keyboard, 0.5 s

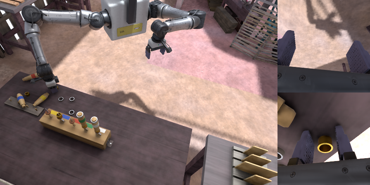R -524 969 764, 0 100 0, -43 0 90, 40. L 145 706 862, 0 100 0, -89 0 -45, 94. Base. Camera 983, 5 79 61, 100 -6 0

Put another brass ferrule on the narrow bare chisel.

R> x40
